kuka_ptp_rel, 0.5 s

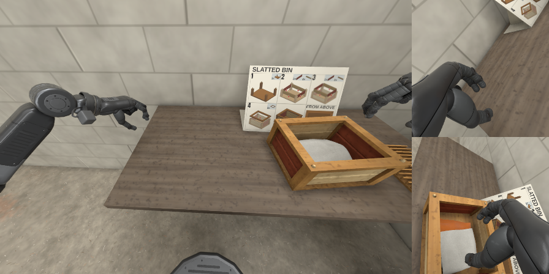R joints 123 73 -85 73 123 -97 -52, 463 -445 261, 3 4 -100, 45 89 5, 68, tips 15 5 125, 24 87 125, 6 88 125, -10 40 66, -21 39 60. L joints 62 62 -32 105 84 -63 -6, 555 277 152, 24 -18 -95, -76 57 -30, 40, tips 15 -19 124, 24 -74 125, 7 -74 125, -10 -41 66, -21 -39 59. Torso joints 186. Base. Head 3 35. Camera 160 4 471, 71 4 -70, 5 -100 -1

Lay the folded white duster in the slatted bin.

R: PTP_REL {A1 2.59, A2 16.28, A3 5.22, A4 12.94, A5 -1.57, A6 2.91, A7 12.37}
R: GRIP(79.7)
R: SET_thumb({thumb_x 0.0, thumb_y -3.2, thumb_z 0.0})
R: SET_index({index_x 0.0, index_y 2.8, index_z 0.0})
R: SET_middle({middle_x 0.0, middle_y 1.9, middle_z -0.2})
L: PTP_REL {A1 0.02, A2 -0.08, A3 -0.03, A4 -0.14, A5 -0.01, A6 -0.02, A7 -0.08}
L: GRIP(40.2)
